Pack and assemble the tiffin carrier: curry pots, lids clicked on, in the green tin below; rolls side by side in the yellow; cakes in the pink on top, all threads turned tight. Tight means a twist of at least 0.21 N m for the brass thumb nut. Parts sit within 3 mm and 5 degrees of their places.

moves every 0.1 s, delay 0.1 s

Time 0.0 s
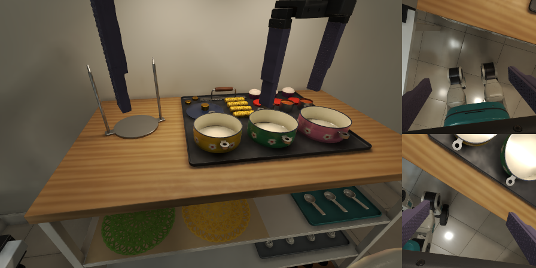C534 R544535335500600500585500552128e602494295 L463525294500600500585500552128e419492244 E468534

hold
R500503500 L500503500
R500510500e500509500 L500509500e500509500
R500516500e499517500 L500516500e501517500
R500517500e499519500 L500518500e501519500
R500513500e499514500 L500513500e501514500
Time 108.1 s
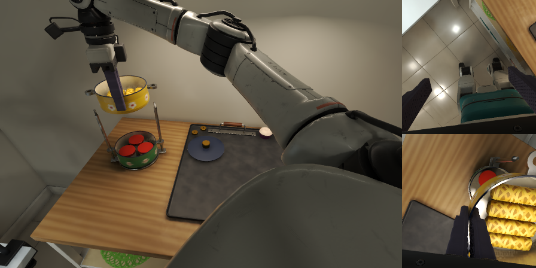C539 R444572369500600500477501597005e512525344 L438524256500600500562500579128e414483190 E447539

hold
hold
hold
hold
R500508501
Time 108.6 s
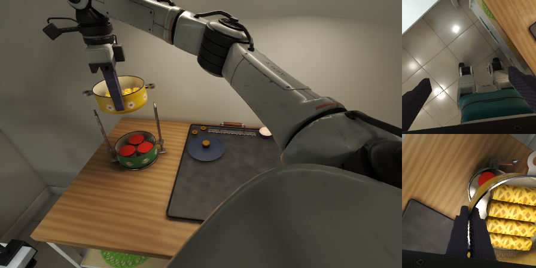C539 R444572369500600500476500597005e512525344 L438524256500600500562500579128e414483190 E447539

R500519501501499501500
R501527501e508511505
R501528500501500500500e506510504
R500525499
R500521500
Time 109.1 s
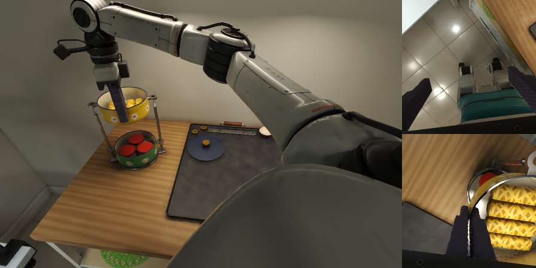C539 R444585369500600500475500597004e515530346 L438523256500600500562500579128e414482190 E447539

R500520501
R500520500
R500525500
R500531501
R500533501
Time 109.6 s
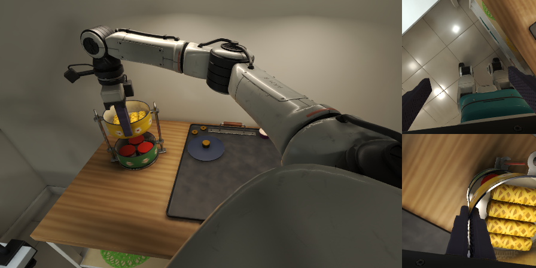C539 R444599369500600500475500597005e516537347 L438523256500600500562500579128e414483190 E447539

R500532500
R500529500e502511500
R500525500e501509500
R500519500e501506500
R500513500
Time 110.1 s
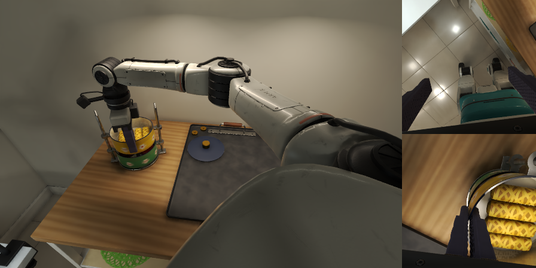C539 R444615369500600500475500597005e516544347 L438524256500600500562500579128e414483190 E447539

R499505501
R500502501500500500510
R500500500
hold
hold
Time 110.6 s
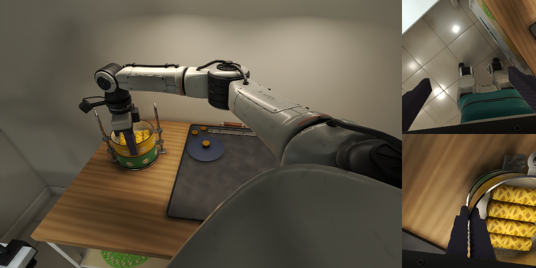C539 R444617369500600500475500597008e516545347 L438524256500600500562500579128e414483190 E447539

hold
hold
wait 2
R500490500
R500478500
R500466500
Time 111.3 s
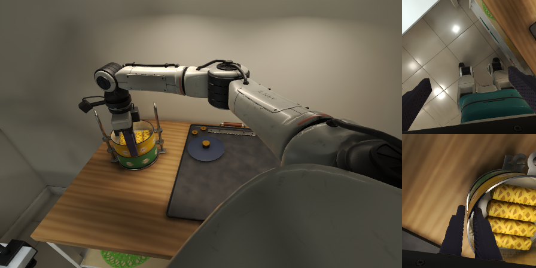C539 R444613369500600500475500597015e516543347 L438524256500600500562500579128e414483190 E447539

R502462501500501500540
R510470503500505500540
R522483506500509500540
R537491511500516500540
R549493515500522499525e545495509 Le500501500
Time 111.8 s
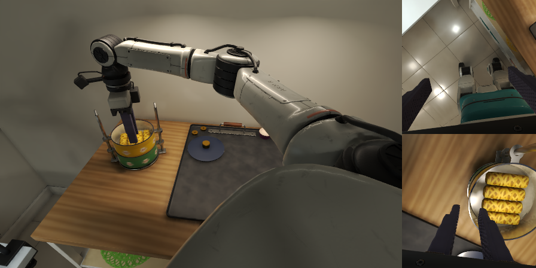C539 R451599371500600501485499599053e525538350 L438524256500600500562500579128e414483190 E447539

R556497517501525499500
R558501517501526500500
R559507517500526500500
R560512517500526499500
R559513517500526499500
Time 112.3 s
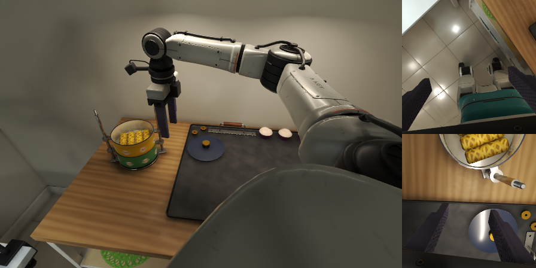C539 R482599380500600502532498595067e554538350 L438523256500600500562500579128e414483190 E447539

R558513517501526500500
R558513517501526500500
R559513517501526500500
R559512517501526500500
R559512517501526500500
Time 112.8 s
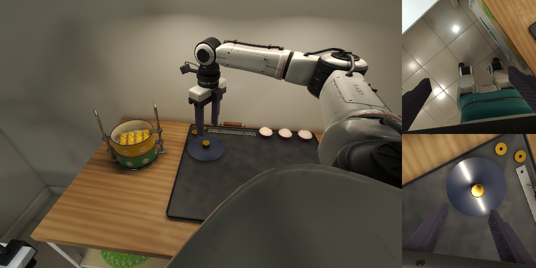C539 R514607389501600504574497567067e577539343 L438523256500600500562500579128e414483190 E447539

R558513517501526500500
R558513517501526500500
R559513517502526500500
R559513517502526501500
R558513517502526501500
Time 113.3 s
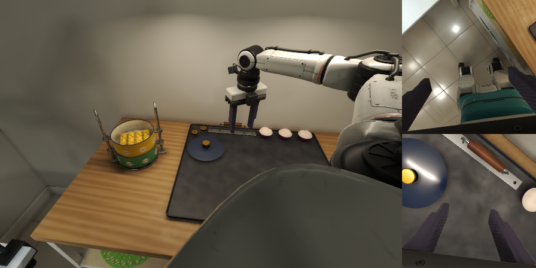C539 R546614398502600505597497524067e590537334 L438523256500600500562500579128e414483190 E447539

R558513518502526500500e510501492
R558512518502526500500
R558512517502526501500
R555511516502524501500
R550511514502522501500
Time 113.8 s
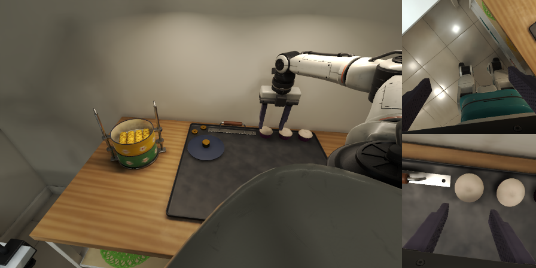C539 R578620407503600506597499474067e592537332 L438522256500600500562500579128e414482190 E447539

R537508511502516500500
R524505508501510499500
R511502504501505500500
R503501501
hold
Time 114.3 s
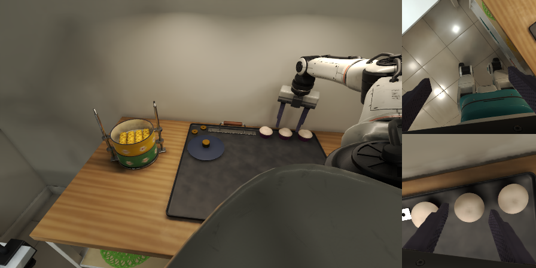C539 R593623412503600507589501454067e590538333 L438522256500600500562500579128e414482190 E447539

R500500500500500499500
hold
R499500500
hold
hold
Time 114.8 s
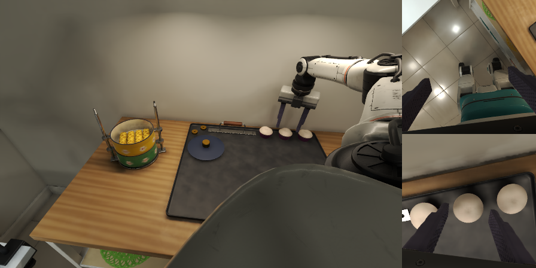C539 R593623412504600507589500454067e590538334 L438522256500600500562500579128e414482190 E447539

R500510501
R499519501
R500521502
R500518502
R501510501
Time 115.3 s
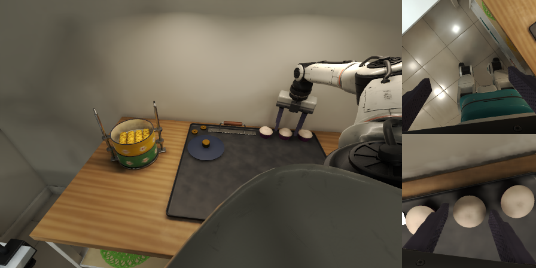C539 R592630412504600507589500454067e587540336 L438522256500600500562500579128e414482190 E447539

R500503500
hold
R500500500500500500486
hold
R500500500
hold
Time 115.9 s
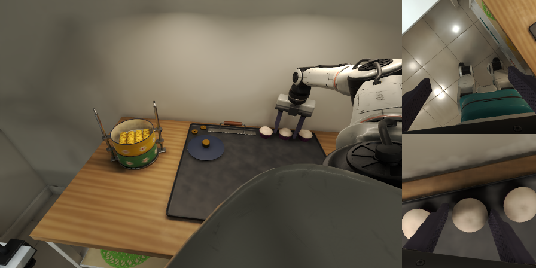C539 R592632412504600507589500454067e587540336 L438522256500600500562500579128e414482190 E447539

hold
hold
R500500500500500500497
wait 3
R500493500
R500490499
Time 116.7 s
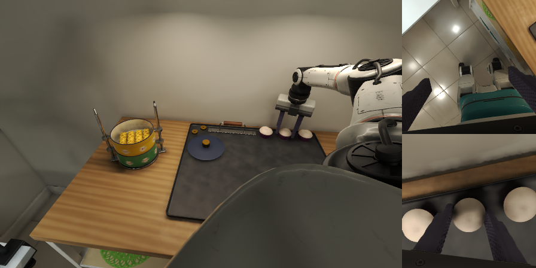C539 R592632412504600507589500454052e587540336 L438522256500600500562500579128e414482190 E447539

R500494499
hold
hold
R499491498
R496482493
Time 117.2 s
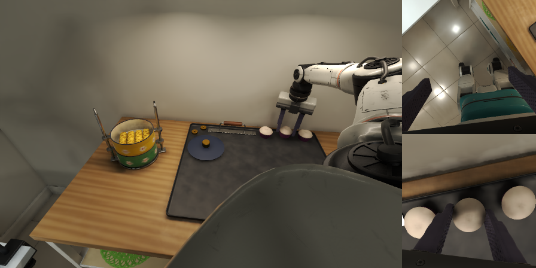C539 R592629412504600507589500454052e589539335 L438522256500600500562500579128e414482190 E447539

R489483482500499500500
R480489471500498500500
R474495462500497500500
R473500459
R478502466499498501500
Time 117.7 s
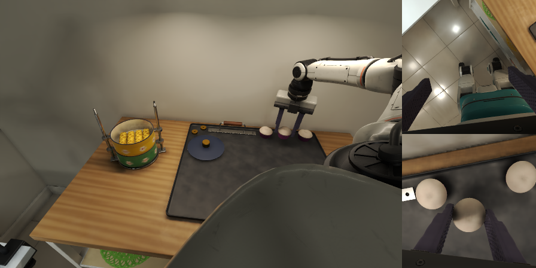C539 R583623398504600508590500457052e601531323 L438522256500600500562500579128e414482190 E447539

R484502477
R492502488
hold
R500500499
hold
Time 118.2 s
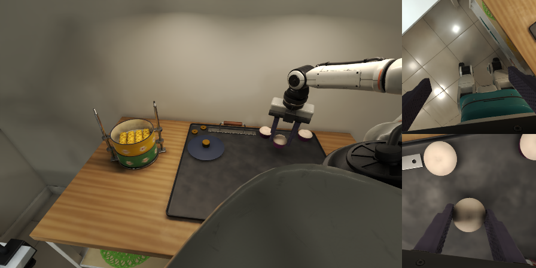C539 R578623390503600508591500458052e603529320 L438523256500600500562500579128e414482190 E447539

hold
B500500499
B500500497
B500500494
B500500491
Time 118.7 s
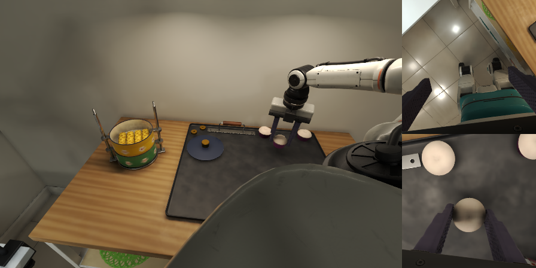C539 R578623390503600507591500458052e603529320 L438522256500600500562500579128e414482190 E447539

B500500489
B500500487
B500500486
B500500485
B500500484
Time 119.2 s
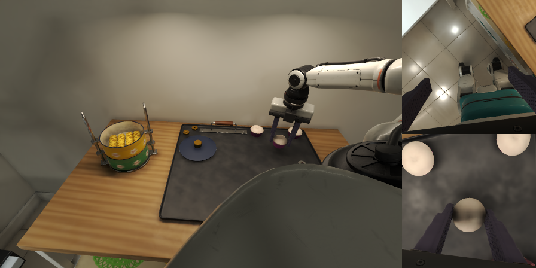C539 R578623390503600507591500458052e603529320 L438522256500600500562500579128e414482190 E447539

B500500483
B500500483
B500500484
B500500485
B500500487
